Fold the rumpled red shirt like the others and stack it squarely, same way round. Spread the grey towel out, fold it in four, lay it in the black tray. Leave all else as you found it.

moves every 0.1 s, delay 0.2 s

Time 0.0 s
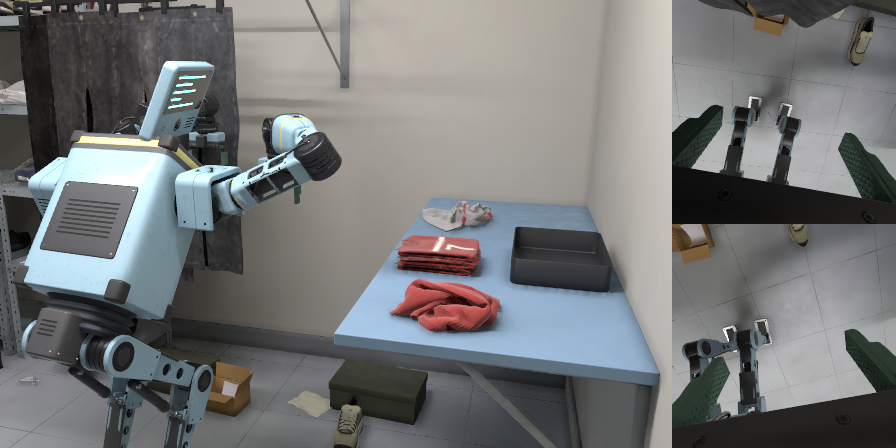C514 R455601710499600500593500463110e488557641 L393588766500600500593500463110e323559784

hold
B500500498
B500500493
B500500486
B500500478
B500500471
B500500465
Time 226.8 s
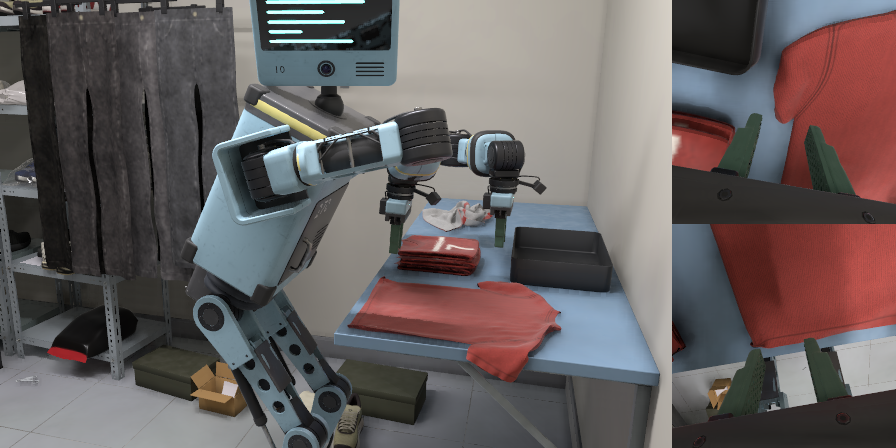C514 R534612615493600502474500404031e541534541 L602610616500600501469500405037e586561691

R499519522 L515517497
R500512516500501499500 L511509497500499499500
R500507508 L505506498
R500502502
hold
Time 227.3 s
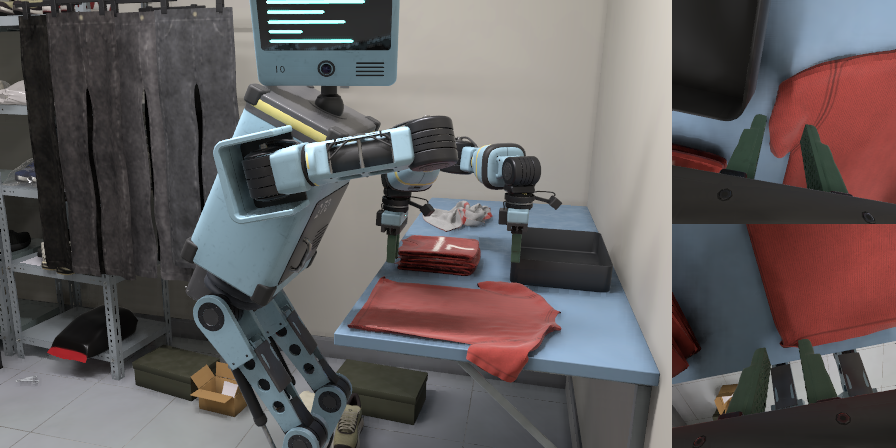C514 R534621626495600501471500404028e546539554 L610618614500600500471501404034e585564687

L500500500
R500500500
R500503500 L500504500
R500506499500500499500 L501508500
R499510499 L501512500
R499513499500500498500 L501515500
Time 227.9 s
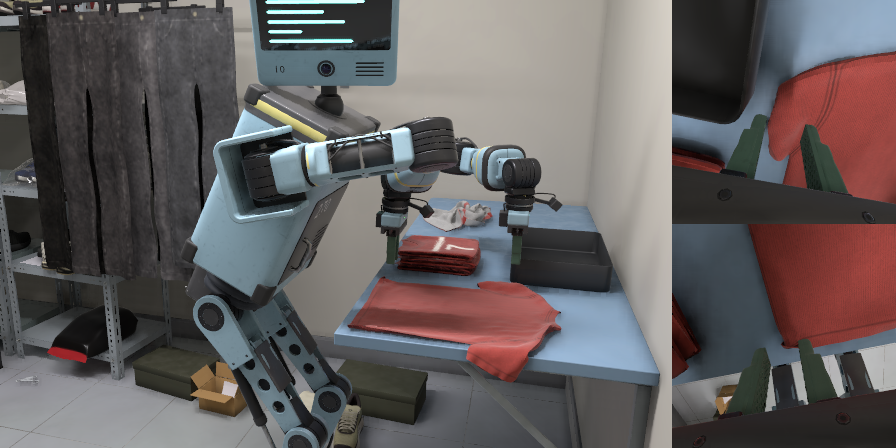C514 R534622626495600501471500404028e546540554 L610620614501600500471500404034e585565687

R499514499 L501517500500500501500
R499514499500500498500 L502516500
R499514499 L502516500499499500500e500505500
R498514499499499498500e502503505 L501516501
R499511499e501501507 L501513501
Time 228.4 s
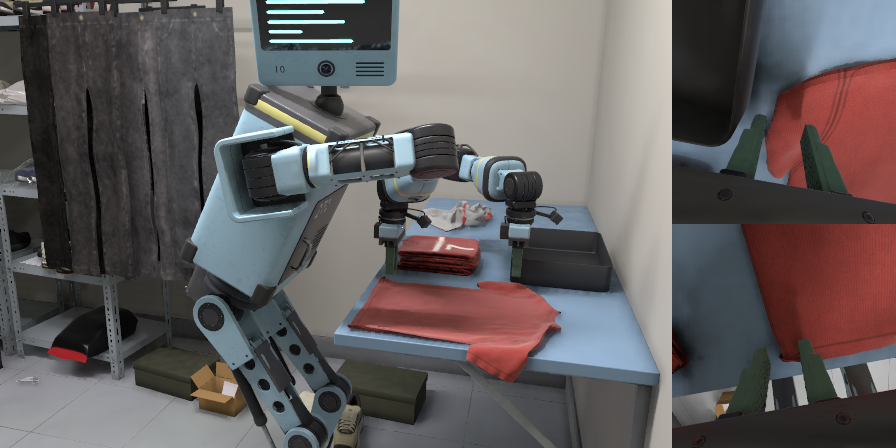C514 R534630625498600501471501404028e547544556 L611629614500600500471500404034e585569687

R500507499 L501509500
R500504500 L501505499
hold
hold
hold
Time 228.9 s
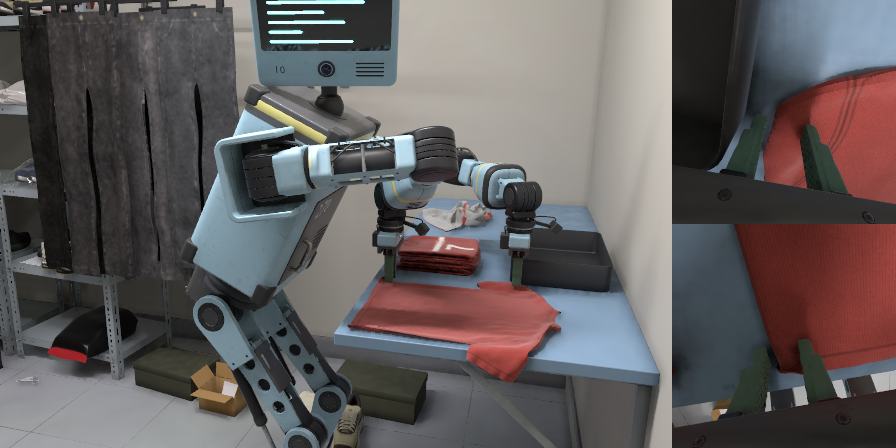C514 R533633625500600500472500404028e547544557 L611633614500600499472500404034e585571687

hold
R500501499 L500501500
L500502500
R500501500 L500503500
L500503500
R500501500 L500503500
L500503500
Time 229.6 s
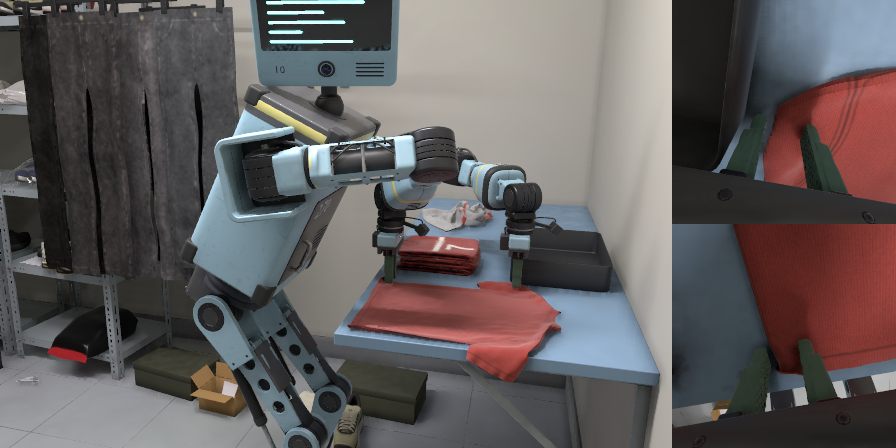C514 R533634625500600500472500404028e547545557 L611634614500600499472500404034e584572687

R500501500
L500502500
L500503500
R500501500 L500503500
L500502500
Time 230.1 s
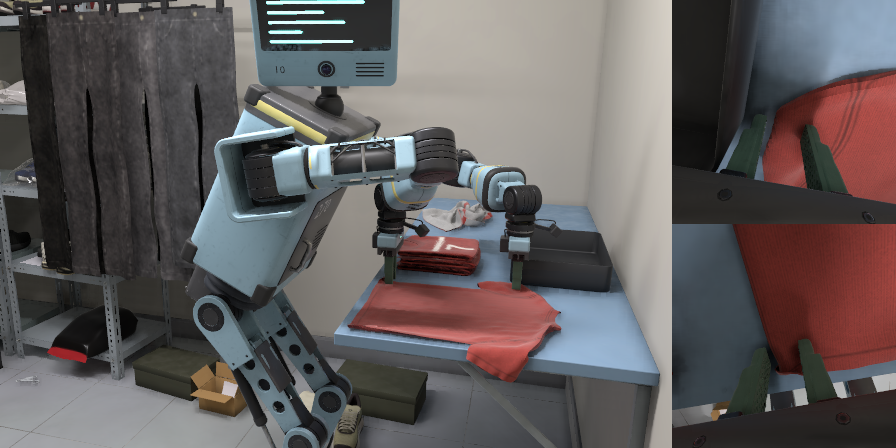C514 R533634625500600500472500404028e547545557 L611635614500600500472500404034e584572686

R500501500500500499490 L500502500500500500489
L500501500
hold
hold
R500501500 L500501500
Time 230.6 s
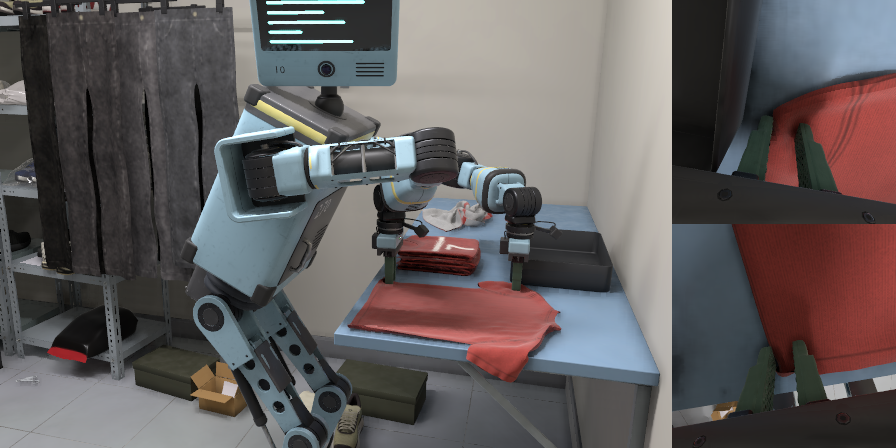C514 R533634625501600500472500404018e547545558 L611636614500600500472500404023e584573686

L500502500
L500503500
L500503500
R500501500
hold
R500501500
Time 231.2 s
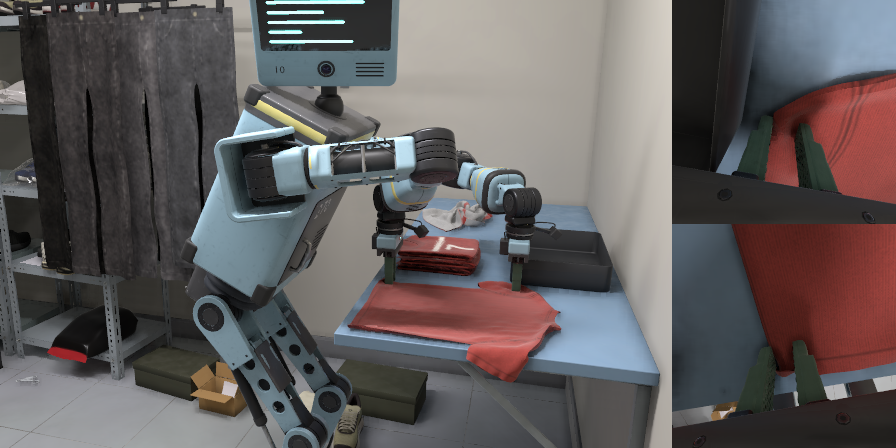C514 R533635625501600500472500404018e547545558 L611636614500600499472499404023e584573686

hold
R500501500
hold
R500501500
hold
R500501500 L500503500
hold
hold
R501501500
hold
R500502500 L500502501
hold
R500501500
L500503500
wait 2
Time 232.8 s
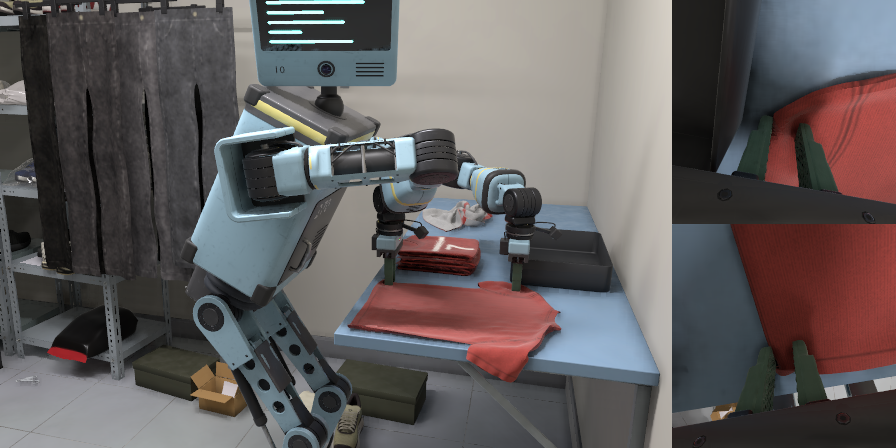C514 R533635625501600500472500404018e547546558 L611637614500600499472499404023e584573686

hold
L500502500
hold
hold
hold
L500503500
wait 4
L500502501
hold
L500503500
hold
hold
hold
L500502500
hold
hold
L500503500
hold
hold
hold
R501501500500500500491 L500502500500500500490
hold
L500503501
L500503501501500500497
hold
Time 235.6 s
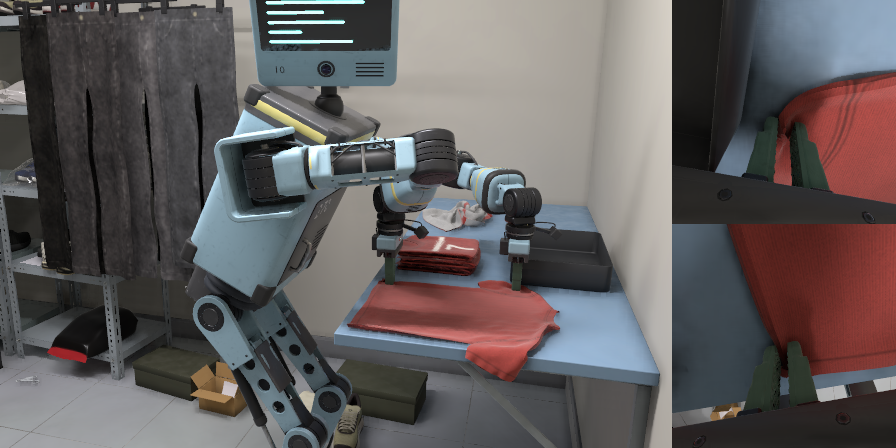C514 R533635625500600500472500404009e547546558 L611636614500600499472499404014e584573686

hold
R500502500500500500495 L500502501500500500494
R500502500500500500495 L500503501500500500494
R500501500
hold
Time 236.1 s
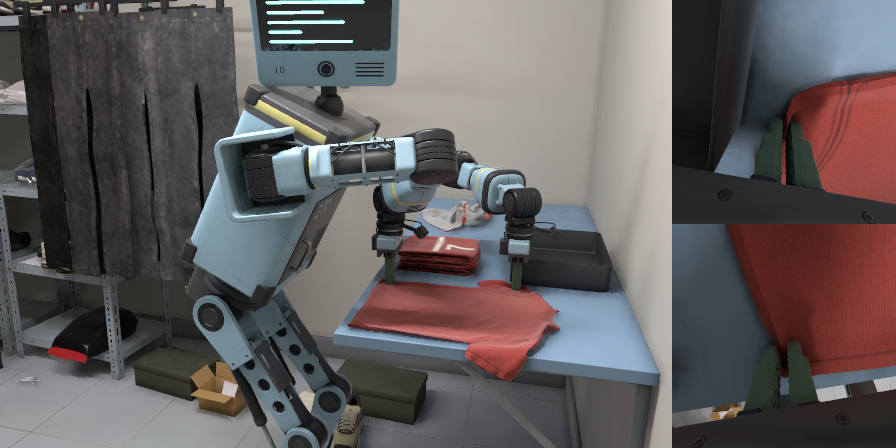C514 R533635625501600500472500404003e547546558 L611636614500600499472499404004e584573686

L500502501
hold
hold
L500503501
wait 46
R501499500 L500500501
R501496500 L500497501
R500491501500501501500 L500492501
R500488501 L500487501
R500487501 L501485501501500500500
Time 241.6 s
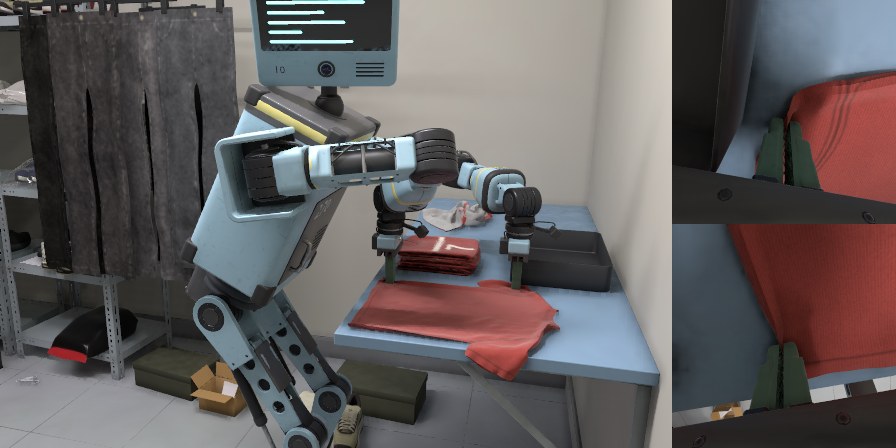C514 R533634625500600500472500404003e547545558 L611636615500600500472500404004e584572687

R500487501 L501486501
R501487501 L500487501
R501487502 L500486502
R501487503 L501486502
R501487503 L501486502
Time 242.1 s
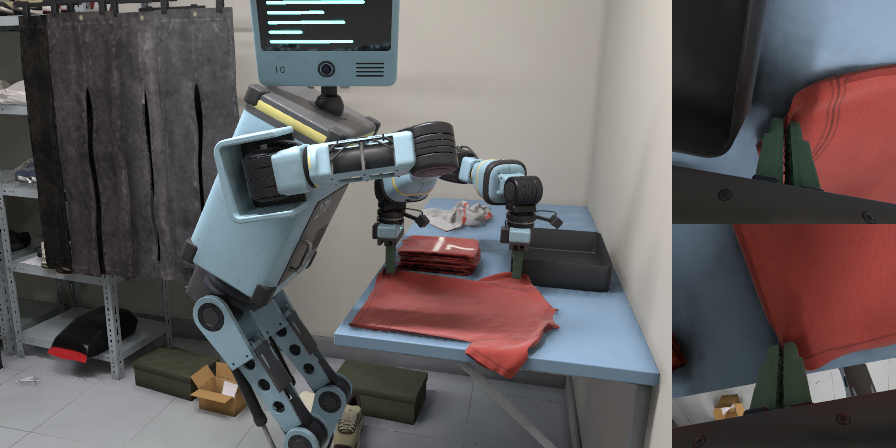C514 R533627626500600500471500404003e546541556 L611628615500600500472500404004e585569687

R502487504 L501486503
R502487504 L501486503
R501487505 L501487504
R501488506e499491503 L501487505
R502489507e498491504 L501488505e501495503
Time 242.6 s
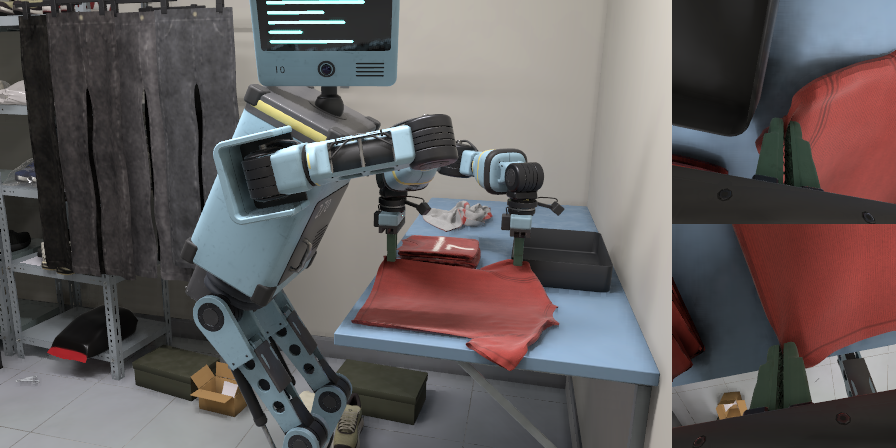C514 R534619628500600500471500404003e546537557 L612620617500600500472500404004e585565689

R502490507 L502490506e501492505
R502491508 L502492508
R503490509 L503490508
R503493508 L502495508
R503495507 L502496506
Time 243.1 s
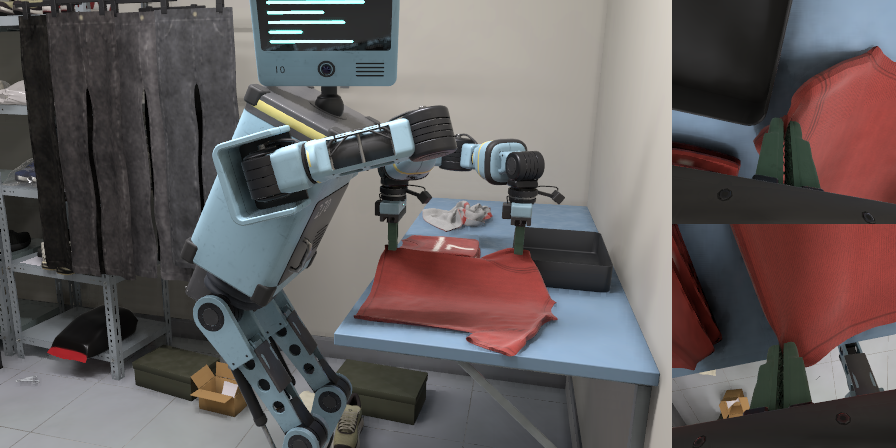C514 R535614631500600500471500404003e545534559 L613614620500600500472500404004e586562692

R501498504
hold
hold
L500500500
hold
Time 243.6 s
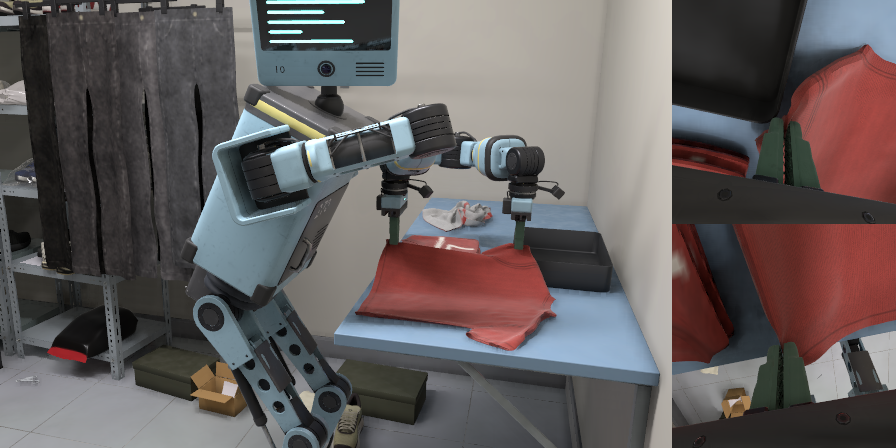C514 R536612634500600500471500404003e545533561 L613613622500600500472500404004e586561694

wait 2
R500504499501500500500 L499501497
R499509499502500499500 L498502493501501499500
R499514498503500499500 L497504489502501497500
R499516496503500499500 L496504486503500496500
R498515495504500499500 L496504485503500496500
R498513495504500499500 L496504486503500497500
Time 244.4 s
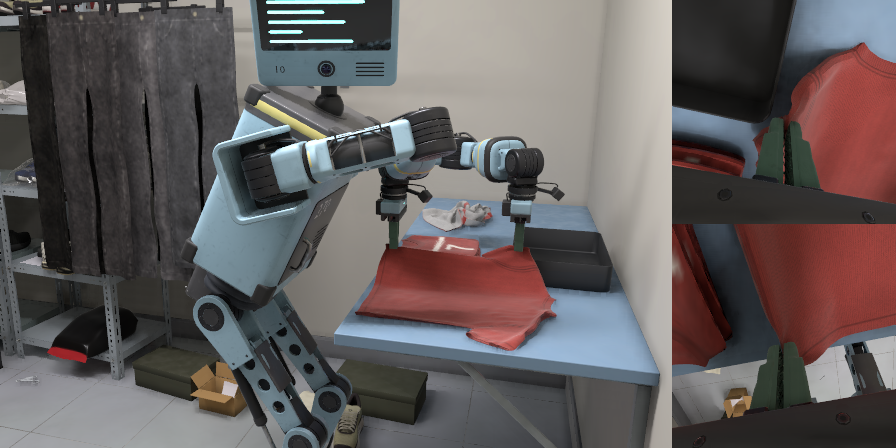C514 R536616633501600503471503404003e546537559 L612614619503600502471503404004e586562689

R498510494505500498500 L496505486503500496500
R498507493505500498500 L496505486504500496500
R498505491505500499500 L496504485505499495500
R497503491506500499500 L496504485505499495500
R497503490507500498500e495500480 L496504486505499495500
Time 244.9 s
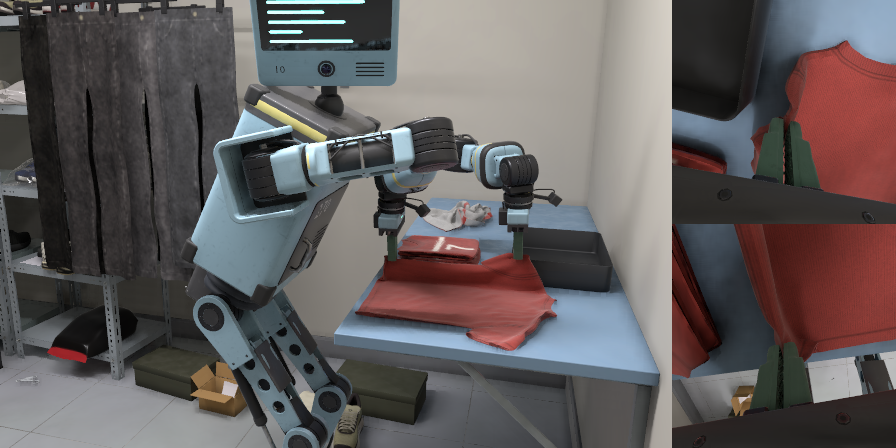C514 R535622630503599511471512405003e545540552 L610616611510599509472512405004e585562679

R497503490507500498500e495502477 L496504486506500495500
R497503490507500498500e494506477 L496505487506499494500e496497476
R496503490507500498500 L496507487506499494500
R497502491507500497500 L498503487506499494500
R497506492508500498500 L496509489507499495500
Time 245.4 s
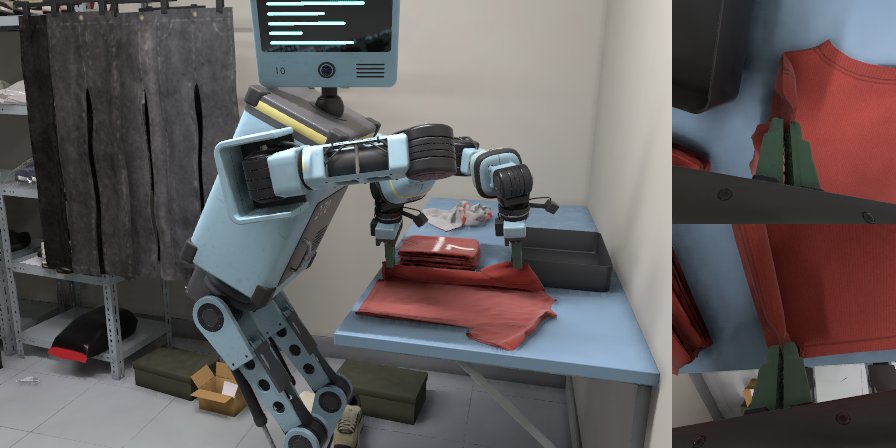C514 R533624624507597524472525407003e542542540 L608619603520596520475525406004e583560666

R498505492508500498500 L496509488507499494500
R498505493508500498500 L497510488506499494500
R498505493508500498500 L497510489506498494500
R497506493508500498500 L497510490507498494500
R497507494508500498500e488514479 L497511491507498494500
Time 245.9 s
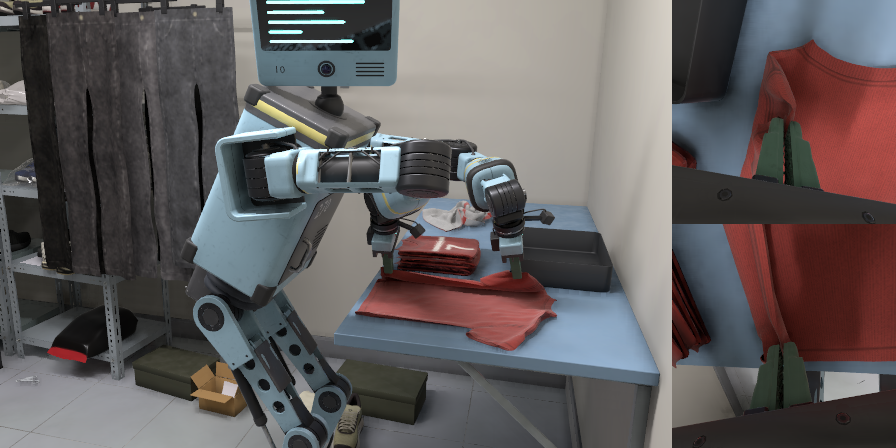C514 R532626620511592538473540412003e537550527 L606623597529590532481538410004e578563653

R498507494508500498500 L497511491506498494500
R498507494507500497500 L497512492506498494500
R498508494507500498500 L498512492506498494500
R498507495506500498500 L498510494504499495500
R499505497504500499500 L499507496503499496500
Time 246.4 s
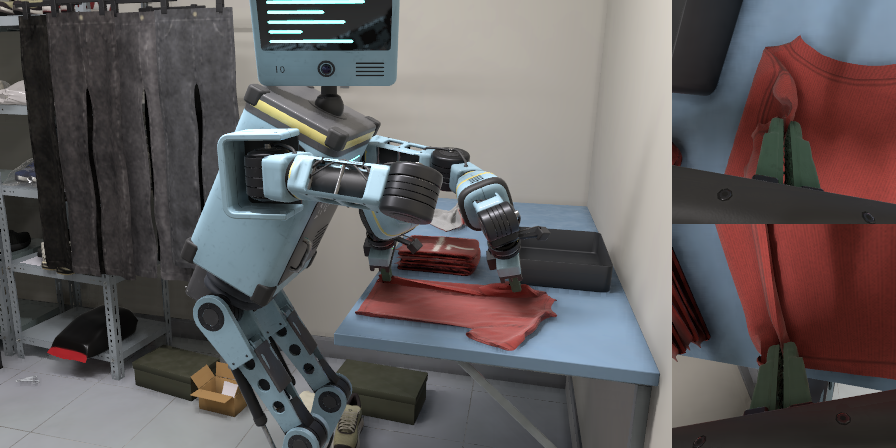C514 R531630617515585551475553419003e530559516 L605629592537582544490551415004e569567640

L499505498
hold
R500500500
hold
R500500500500500499514 L500500500500500500512
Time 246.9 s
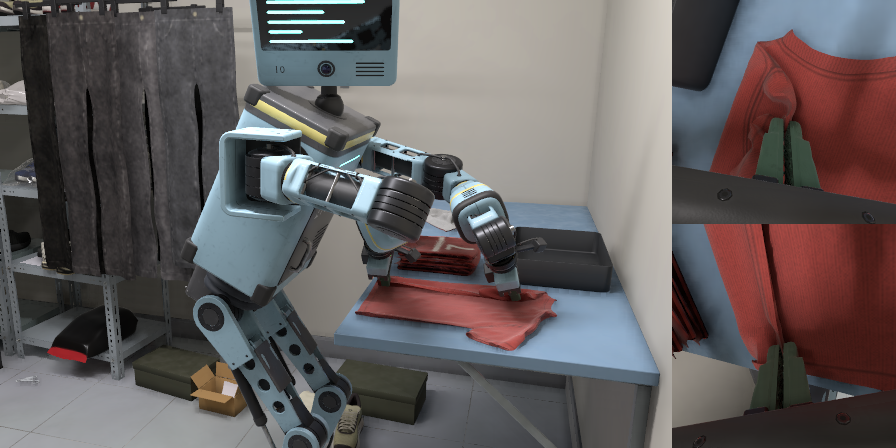C514 R530632616516582555476557422003e527562513 L604632590540578548493555417004e567569637

R500500500
hold
hold
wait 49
Le500504502
hold
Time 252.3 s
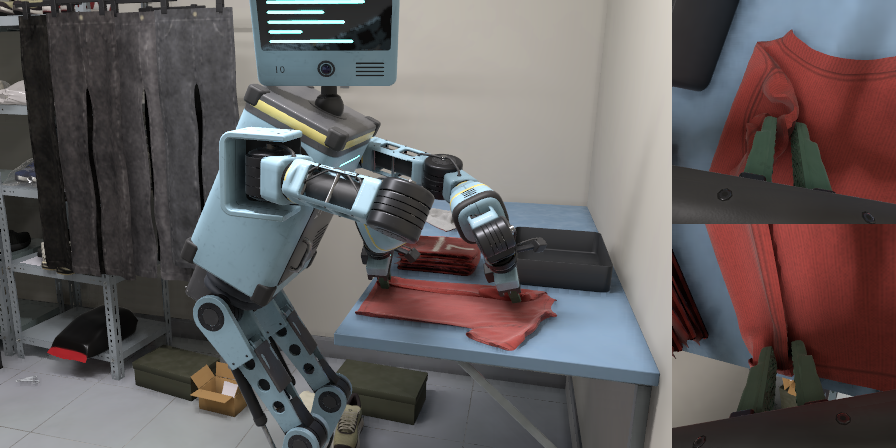C514 R530632616517582555476558422017e527562513 L604632590540578548493555417016e567569637

R500499499 L500499499500500500503e499508502
R499494496499499501500 L498494495
R499489492498499501507 L495489491499501501507
R499489492 L492481490497501502500
R499495496499500501500 L492478494496501503500
